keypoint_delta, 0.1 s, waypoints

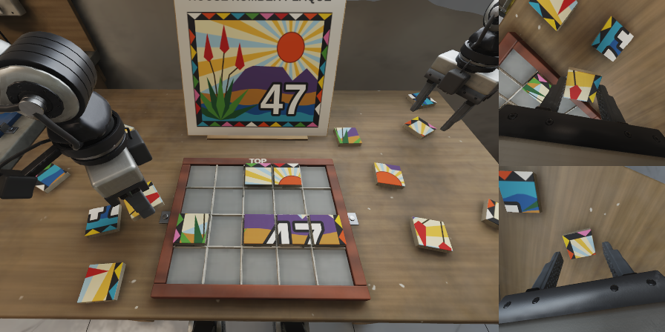R 418 339 405, -1 100 0, 50 0 -87, 66. L -180 321 182, 0 100 -1, -59 0 81, 51. Base. Head -1 53. Camera 388, 0 80 61, 100 0 0

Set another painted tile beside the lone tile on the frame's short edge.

R499500500503500500501500500 L515500503495500491505500513 B500500500 E500499
